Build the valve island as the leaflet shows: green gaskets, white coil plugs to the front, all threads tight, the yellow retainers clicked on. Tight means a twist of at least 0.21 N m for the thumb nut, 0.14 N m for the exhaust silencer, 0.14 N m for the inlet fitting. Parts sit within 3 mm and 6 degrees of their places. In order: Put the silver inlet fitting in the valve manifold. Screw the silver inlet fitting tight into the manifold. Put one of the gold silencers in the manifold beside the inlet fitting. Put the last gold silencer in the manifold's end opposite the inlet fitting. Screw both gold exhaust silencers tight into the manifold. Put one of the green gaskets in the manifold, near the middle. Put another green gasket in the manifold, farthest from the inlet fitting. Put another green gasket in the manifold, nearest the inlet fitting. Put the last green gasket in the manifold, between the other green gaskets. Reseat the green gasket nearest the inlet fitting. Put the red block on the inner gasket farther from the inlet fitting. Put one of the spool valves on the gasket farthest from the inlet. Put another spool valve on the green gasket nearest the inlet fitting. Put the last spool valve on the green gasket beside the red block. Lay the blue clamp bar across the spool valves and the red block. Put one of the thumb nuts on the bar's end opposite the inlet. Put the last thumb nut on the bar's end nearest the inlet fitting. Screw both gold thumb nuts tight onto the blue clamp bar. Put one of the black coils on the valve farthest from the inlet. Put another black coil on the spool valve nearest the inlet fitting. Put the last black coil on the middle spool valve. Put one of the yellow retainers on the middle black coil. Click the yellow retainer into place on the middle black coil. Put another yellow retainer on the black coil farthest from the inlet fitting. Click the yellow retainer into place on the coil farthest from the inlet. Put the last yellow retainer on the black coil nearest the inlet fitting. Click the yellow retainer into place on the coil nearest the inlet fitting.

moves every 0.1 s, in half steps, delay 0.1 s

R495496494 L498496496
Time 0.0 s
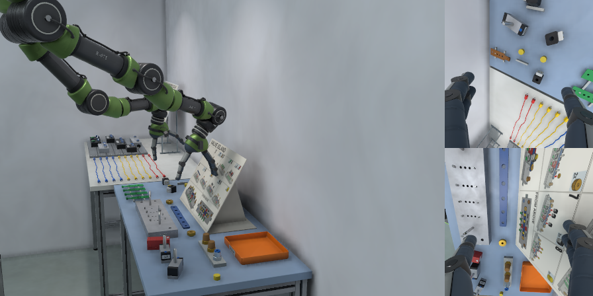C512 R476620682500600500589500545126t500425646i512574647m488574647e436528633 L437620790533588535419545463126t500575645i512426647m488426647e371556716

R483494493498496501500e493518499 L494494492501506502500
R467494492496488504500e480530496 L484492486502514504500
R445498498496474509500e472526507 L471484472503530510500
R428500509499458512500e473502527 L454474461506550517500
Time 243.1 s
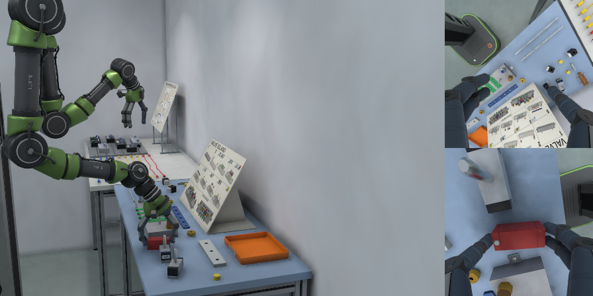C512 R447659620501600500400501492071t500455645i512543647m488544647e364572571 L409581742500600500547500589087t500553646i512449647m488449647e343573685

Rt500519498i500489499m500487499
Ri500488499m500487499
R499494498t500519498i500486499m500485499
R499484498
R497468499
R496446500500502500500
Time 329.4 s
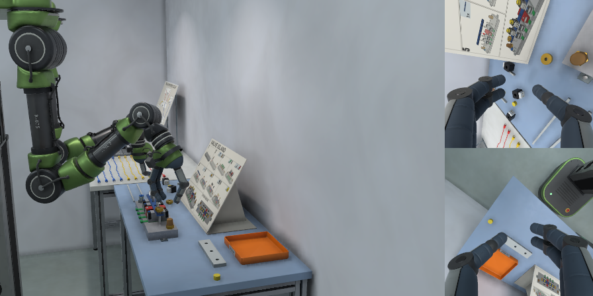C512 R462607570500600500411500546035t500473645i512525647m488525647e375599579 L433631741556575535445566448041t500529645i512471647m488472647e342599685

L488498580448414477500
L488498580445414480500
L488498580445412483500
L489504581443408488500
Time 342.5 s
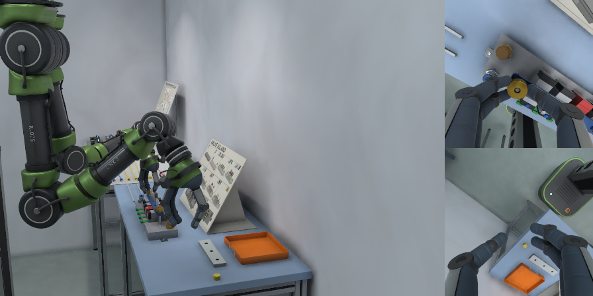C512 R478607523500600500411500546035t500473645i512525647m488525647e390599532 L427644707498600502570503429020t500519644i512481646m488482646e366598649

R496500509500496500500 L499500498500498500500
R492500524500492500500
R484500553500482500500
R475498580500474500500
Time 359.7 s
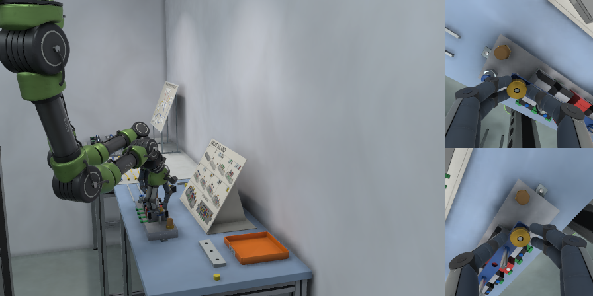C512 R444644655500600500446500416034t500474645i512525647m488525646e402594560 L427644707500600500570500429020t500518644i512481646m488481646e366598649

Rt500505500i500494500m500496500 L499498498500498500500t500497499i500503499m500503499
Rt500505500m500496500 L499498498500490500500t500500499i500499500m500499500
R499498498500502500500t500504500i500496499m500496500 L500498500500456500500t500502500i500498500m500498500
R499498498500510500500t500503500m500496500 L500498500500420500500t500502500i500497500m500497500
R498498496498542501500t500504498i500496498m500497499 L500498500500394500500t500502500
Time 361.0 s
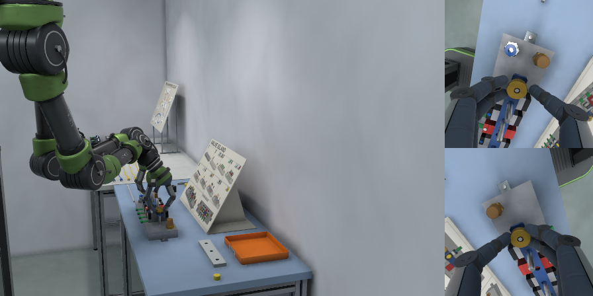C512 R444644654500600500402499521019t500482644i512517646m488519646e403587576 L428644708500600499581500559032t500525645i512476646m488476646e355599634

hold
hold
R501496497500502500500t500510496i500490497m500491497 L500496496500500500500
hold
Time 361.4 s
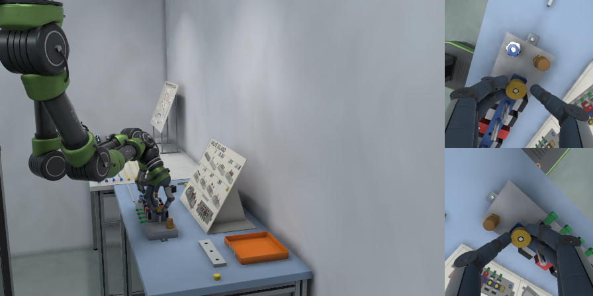C512 R444644654500600500411500546020t500482644i512518646m488520646e404585579 L428644708500600500580500560033t500526645i512476646m488475647e355599634

L498498496
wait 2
L498498496
hold
L498498496
L498498496
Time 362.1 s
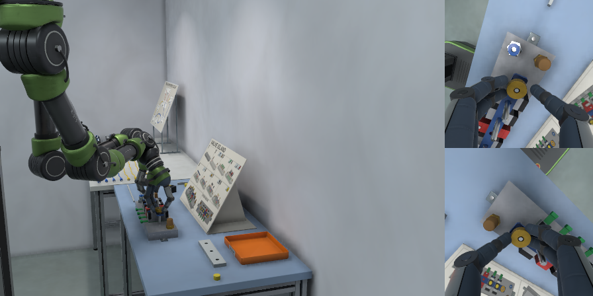C512 R444644654500600500412500547019t500482644i512518646m488520646e404585579 L427644708500600500580500561033t500526645i512476646m488475647e355599634

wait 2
R501498497500498500500t500505498i500495498m500495498 Lt500495500i500504500m500506500
R501498497501488502500t500501500i500499500m500499500
R502498499501454502500t500498500i500501500m500501500 L498498496500502500500t500495500m500506500
R500498500501416502500t500497500i500502500m500503500 L498498496500508500500t500496500i500504500
R500498500502390499500t500496500i500503500m500504500 L500498496500540500500t500498499i500501500m500503499
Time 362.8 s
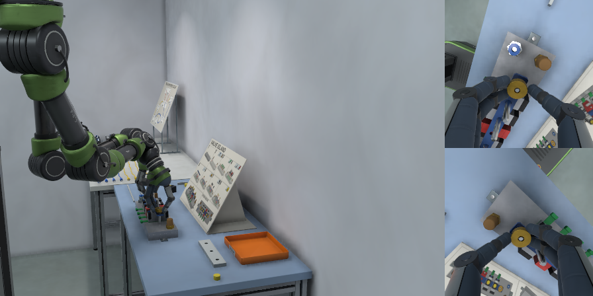C512 R444644655499600500406499534023t500481644i512520647m488521646e403586576 L427644708500600500580500560024t500521646i512479646m488480647e355599634

R499498498502380499500 L500498496500576500500t500493497i500505498m500507497
R498498501502376499500m500501500 L501498497500604500500t500489496i500507498m500509497
R498498501502376499500t500498500i500503500 L501498497500616500500t500491497m500506498
R496498502502378499500t500498501 L501498497499620498500t500489496i500509497m500507498
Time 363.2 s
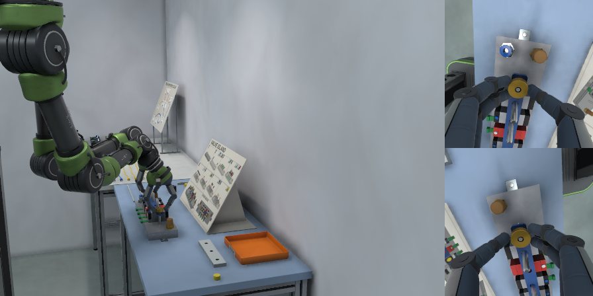C512 R444644655499600499407499464029t500477645i512522647m488524646e402592566 L427644707499600500598501520020t500519645i512480646m488483646e358599637

R498498501504386500500t500497501 L498498496499620498500t500489496i500510497m500508497
R500498500504420500500 L498498496499620498500t500488496i500511497m500509497
R502498499504458500500m500501500 L498496496499612498500t500487495i500512496m500511496
L498496496500580500500m500510497
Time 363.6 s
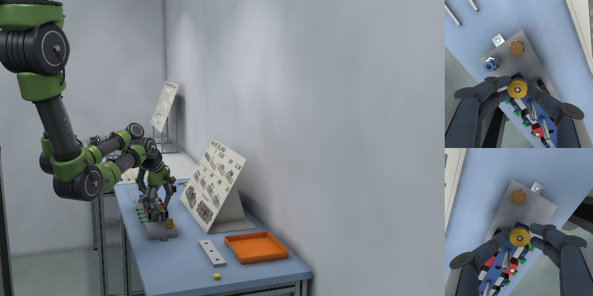C512 R444644655500600499444499417033t500475645i512524647m488524646e402593561 L427644707500600500587501450019t500518644i512480646m488483646e364598646

hold
Lt500488496
L499496498498502501500
Lt500493498i500508498m500506498
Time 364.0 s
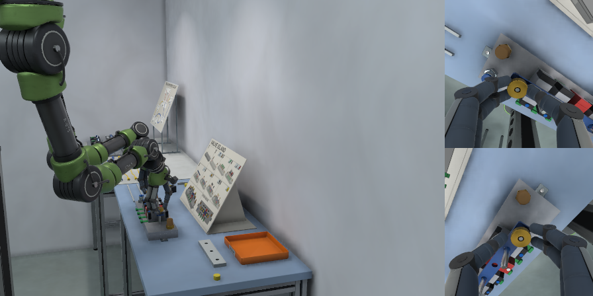C512 R444644655500600500446500416033t500474645i512524647m488525646e402594560 L427644707500600500571500429019t500518644i512480646m488483646e366598648

hold
Rt500504500i500496500m500496500 Lt500495498i500506498m500504498
Rt500505500i500495500m500495500 L501498497502498499500t500498499i500502499m500502499
R497498499500502500500t500505500i500495500 L501498497502490499500t500501500i500499500m500499500
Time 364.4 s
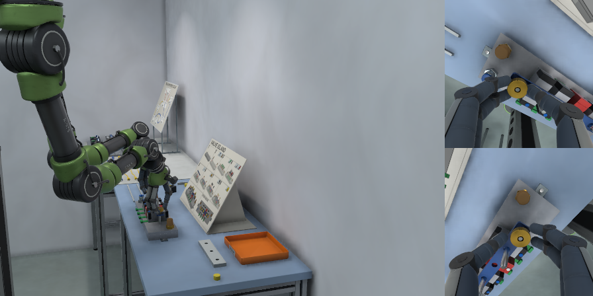C512 R444644655500600500446500416030t500476645i512523647m488524646e402594560 L427644707500600499571500429020t500519645i512480646m488483646e366598649

Rt500504500i500496500m500495500 L501498497500458500500t500502500i500498500m500498500
R499498498500510500500t500503499i500498499m500498499 L500498500500422500500t500503500i500497500m500497500
R498498496500542500500t500507497i500493498m500495498 L500498500500394500500t500504500i500497500m500497500
R500498496500578500500t500511495i500490496m500492497 L497498499502384499500
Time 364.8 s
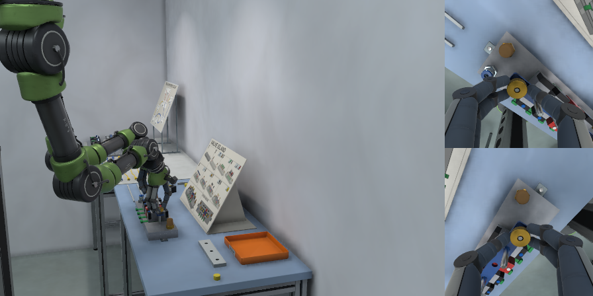C512 R444644655500600500443500418023t500480645i512520647m488520646e402593561 L427644707499600500588500453026t500521645i512477646m488479646e362598644

R500498496500606500500t500510496i500491497m500493498 L497498499502382499500i500499500
R500498496499618498500 L497498499502382499500i500501500
R500498496499624498500t500512496i500490497m500492498 L497498499502382499500t500501500i500501500m500498500
R500498496499624498500t500515494i500489496m500490497 L500498500502390499500i500499500
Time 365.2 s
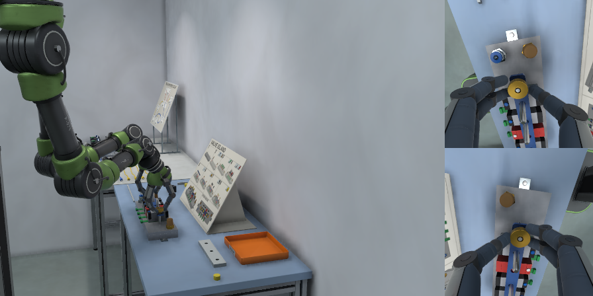C512 R444644655499600500406499466021t500481644i512519646m488519646e402591568 L427644708499600499598501522030t500524645i512476646m488478646e357599636

R500496496499624498500t500516493i500487495m500489496 L500498500504422498500t500502500i500499500m500498500
R500496496499616498500t500513495i500489496m500491497
R498496496499582498500t500509497i500492498m500493498
Rt500510496i500491497m500492497 L498498496500498500500t500501501
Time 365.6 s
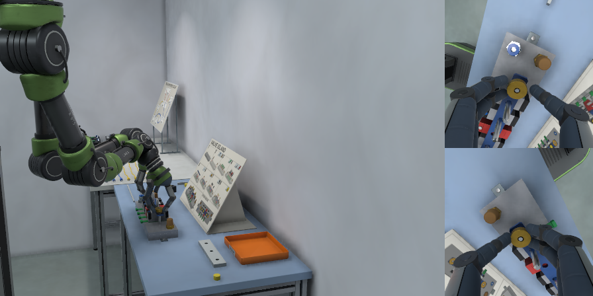C512 R444644654500600500407500537020t500482644i512519646m488519646e404585578 L427644708500600500580500560033t500526645i512476646m488476647e355599634

Rt500512496i500489497m500490497
R501496497500502500500t500511496i500490496m500492497
Rt500509497i500491497m500493498
Rt500507498i500493498m500494498 Lt500495500i500504500m500504500
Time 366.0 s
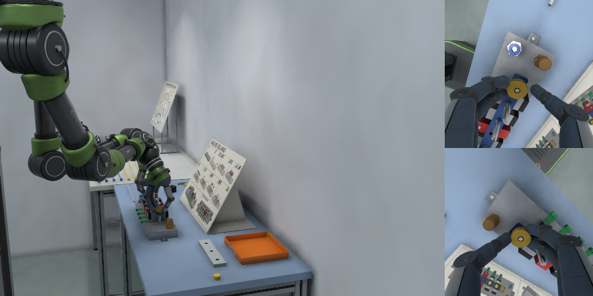C512 R444644654500600500411500546020t500482644i512519646m488519646e404585579 L427644708500600500579500561034t500526646i512476646m488476647e355599634

R499496498500498500500t500502499i500497499m500498499 L499496498t500494500m500505500
R499496498500490500500t500499500i500501500m500501500 L499496498501502502500t500494500i500504500
R499498498500456500500t500498500i500502500m500502500 Lt500496500i500504500m500504500
R499498498500418500500t500497500i500503500m500503500 L499498498500508500500t500495498i500503499m500504499
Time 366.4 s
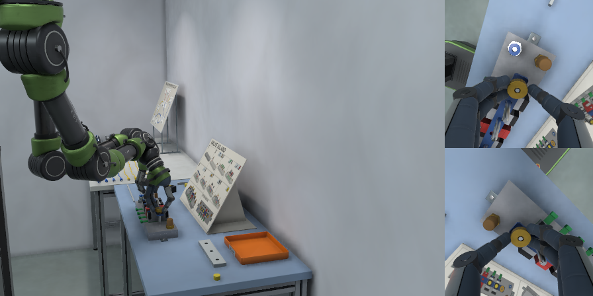C512 R444644654500600500410500543023t500480644i512521647m488520646e404585578 L427644708500600500580500560024t500521646i512479646m488479647e355599634

R499498498500390500500t500497500m500503500 L499498498500540500500t500491496i500506498m500508497
R499498498502380499500 L500498496500576500500i500505498m500507497
R498498501502378499500i500502500 L500498496500604500500
R498500501502378499500t500498500 L500498496499616498500t500490496i500506498m500508497
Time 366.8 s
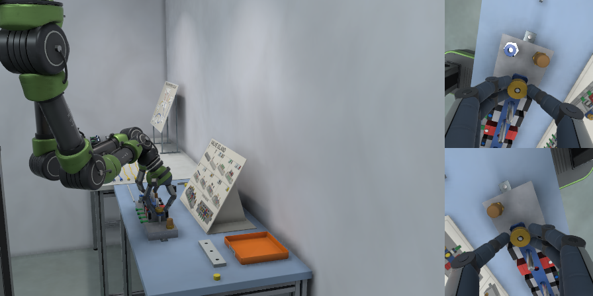C512 R444644655499600499402499482029t500477645i512523647m488523646e402591568 L427644708499600500593501536021t500519645i512481646m488480646e357599636

R498498501502378499500t500497501m500501501 L500496496499620498500
R497498499503386501500 L499496494499620498500
R499498498504420500500 L497496495500620500500t500489496i500508498m500510497
R499498498 L497496495499612498500
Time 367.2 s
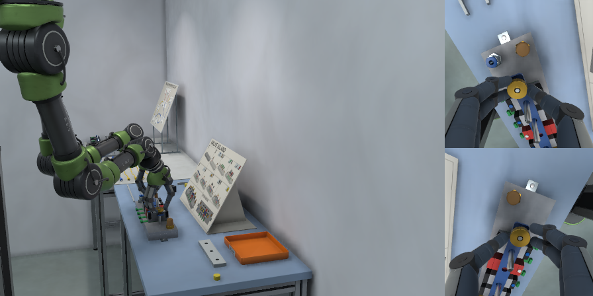C512 R444644655500600499438499422032t500475645i512524647m488524647e402593561 L427644707499600501594501466020t500518644i512482645m488481646e362598644

L498496496497580499500
R499498498500498500500
R498498496
L498496496500502500500
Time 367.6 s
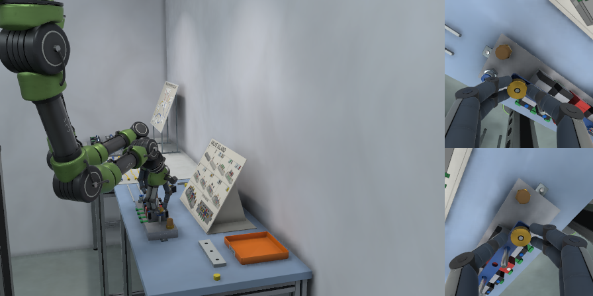C512 R444644655500600500446500416033t500475645i512524647m488524647e402594560 L427644707500600500571500429020t500518644i512482646m488481646e366598649

hold
hold
Rt500504500i500496500m500495500 L498496496500498500500t500491497i500507498m500508498
Rt500505500i500495500m500494500 L498496496500490500500t500497499i500502499m500503499
R499498498500502500500t500505500i500495500m500494500 L499496498500456500500t500501500i500499500m500499500
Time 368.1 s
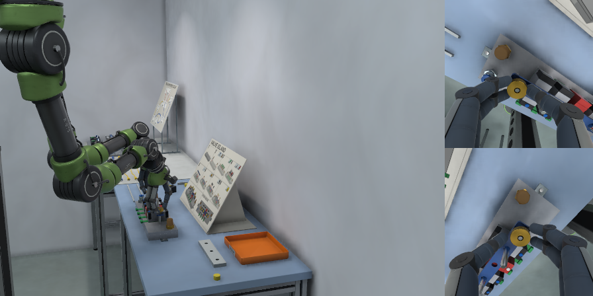C512 R444644655500600500446500416029t500476645i512523647m488523647e402594560 L427644707500600500571500429020t500518644i512482646m488480646e366598649

R498498496500510500500t500501500i500499500m500498500 L499496498500420500500t500502500i500498500m500498500
R500498496500542500500t500506498i500496499m500495498 L499498498500392500500t500503500i500497500m500497500
R500500496500578500500t500512495i500491497m500490496 L499498498502384499500t500503500i500497500
R501500497500606500500t500511496m500491497 L497498499502382499500i500498500
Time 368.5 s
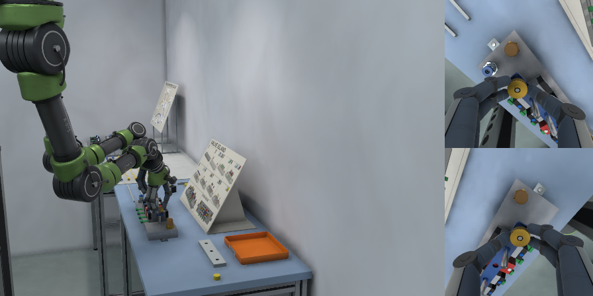C512 R444644655500600500435499424023t500479645i512519646m488519647e402593562 L427644707499600499595501468026t500521645i512479646m488478646e361599642

R500498496500618500500t500511496m500491497 L498498501502380499500
R500498496501622497500t500512496i500492498m500490497 L498498501502380499500t500502500i500499500m500499500
R500498496501624497500 L500498500504388498500i500498500
R500498496499624498500t500514495i500490497m500488496 L500496500504422498500t500502500m500499500
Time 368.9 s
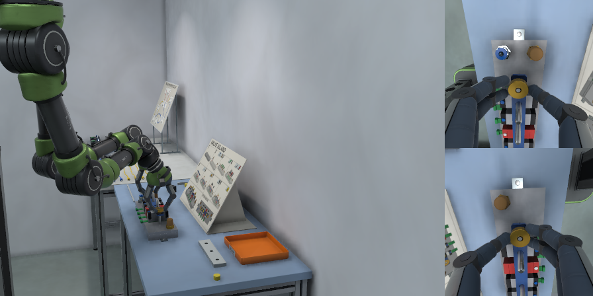C512 R444644655499600500401499484021t500481645i512518646m488519646e402590570 L427644708499600499592501539030t500523645i512477646m488476646e356599635

R500498496500618500500 Lt500502501
R500498496499582498500t500513495i500491497m500489496 Li500499501
R500498496499542498500i500490497m500488496
hold
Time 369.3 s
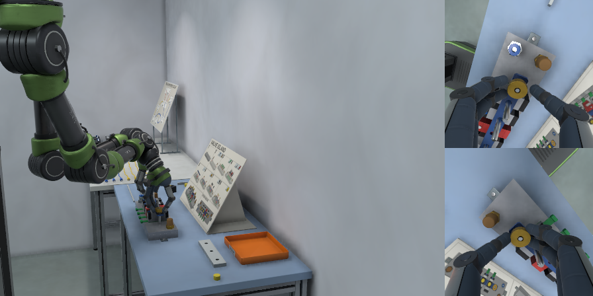C512 R444644654500600500410500544021t500481644i512519646m488519646e404585579 L427644708500600500580500561033t500526645i512475646m488476646e355599634

hold
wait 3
L501498497
hold
hold
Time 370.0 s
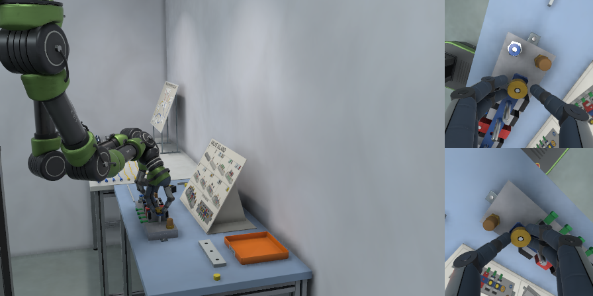C512 R444644654500600500412500547021t500481644i512519646m488519646e404585579 L427644708500600500580500560033t500526646i512475647m488476646e355599634

hold
R499498498500500500500
hold
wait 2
R499498498500500500500
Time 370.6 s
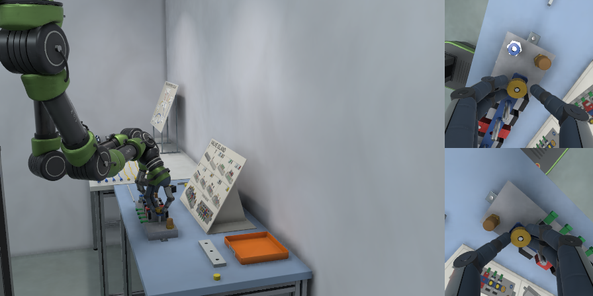C512 R444644654500600500412500548021t500481644i512519646m488519646e404584580 L428644708500600500580500560033t500526646i512475647m488476646e355599634

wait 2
Ri500489496m500487496
Rt500512496m500488496 Lt500499500i500502500
R498498496500498500500t500506498i500495498m500494498 Lt500495500i500506500m500505500
R500498496500494500500t500499500i500501500m500501500 Lt500495500
R501498497500468500500t500498500i500502500m500502500 L499498498t500495500i500506500
R501498497500430500500t500497500i500503500m500503500 L499498498500502500500t500499500i500501500m500500499
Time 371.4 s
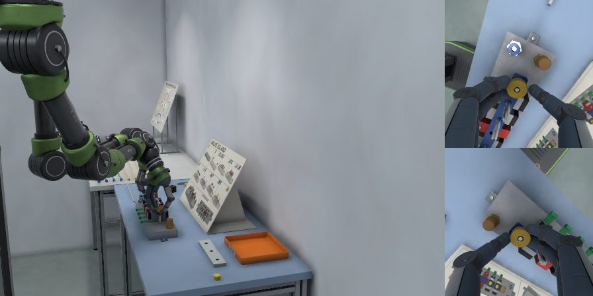C512 R444644654500600500411500545023t500480645i512520646m488520647e404585579 L428644708500600500580500560025t500522646i512479647m488479647e355599634

R500498500502398499500t500497500i500503500m500503500 L499498498500526500500t500495498i500505498m500504499
R499498498502384499500 L500498496500562500500t500490496i500509497m500508498
R498498501502380499500 L500498496500596500500t500486494i500512495m500511497
R498498501502378499500t500499500i500501500m500502500 L500498496500612500500t500485494i500513495
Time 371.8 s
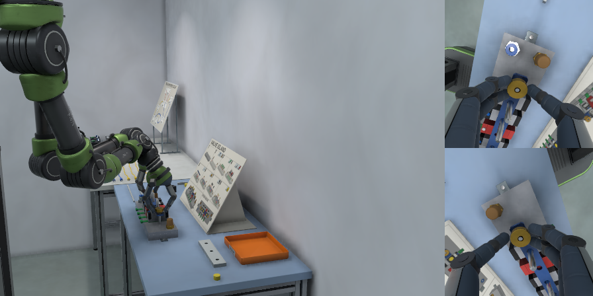C512 R444644655499600499401499489029t500477645i512523646m488523647e402590569 L427644708499600500591501542021t500520645i512481647m488481646e356599635

R498500501502378499500t500498500i500501500 L500498496500618500500t500487495i500512496
R497498499503380501500 L498496496499620498500t500490497i500509497m500507498
R499498498503406501500t500498501i500501500 L498496496499620498500t500489497i500510497m500508498
R500496500504444500500 L498496496499620498500t500490497m500507498
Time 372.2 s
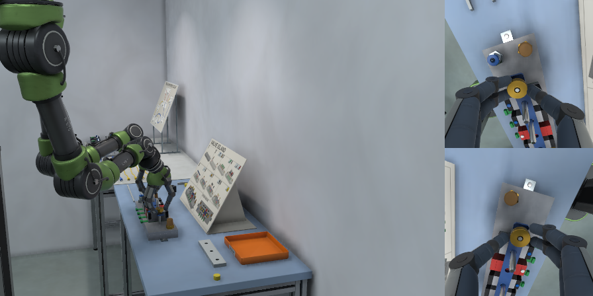C512 R444644655500600499433499425032t500475645i512524646m488525647e402593561 L427644707499600500596501473021t500519645i512481646m488481646e362598643

L498496496499594498500
L498496496500556500500t500489496m500508498
R498498496500500500500 Lt500488495i500512496m500509497
Lt500489496i500510497m500508497
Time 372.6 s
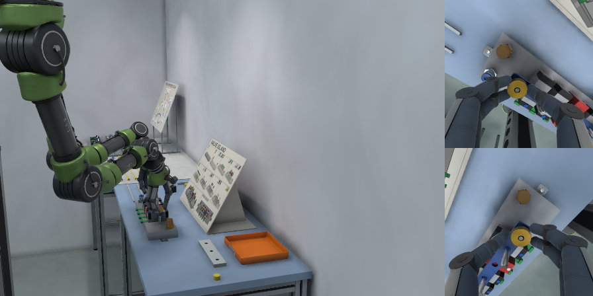C512 R444644656500600500446500416034t500474646i512525646m488525647e402594560 L427644707500600500571500430021t500519645i512481647m488481646e366598648

Lt500491497i500509497m500506498
Lt500492497
hold
hold
L499496498
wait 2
Rt500506500i500496500m500495500 L499496498500498500500t500494498i500506498m500505498
L499496498500490500500t500498500i500502500m500501500
